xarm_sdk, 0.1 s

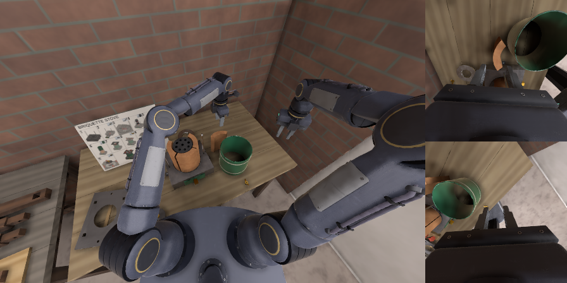R 426 -344 1104, 0 0 -100, -37 -93 0, 32. L 594 -76 1042, 0 0 -100, -96 -29 0, 46. Base. Camera 46 -6 1592, 60 -4 -80, -6 -100 0
right.set_servo_cartesian([426.5, -344.5, 1103.9, -180.0, 0.0, -21.6])
right.set_gripper_position(244)
left.set_servo_cartesian([594.1, -76.4, 1042.4, 179.9, 0.0, -72.9])
left.set_gripper_position(353)
base.move(0.0, 0.0, 0.0)

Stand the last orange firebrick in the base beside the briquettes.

right.set_servo_cartesian([426.4, -344.6, 1103.9, -179.9, 0.0, -21.6])
left.set_servo_cartesian([593.3, -77.8, 999.6, 179.9, -0.1, -72.9])
base.move(0.0, 0.1, 0.0)
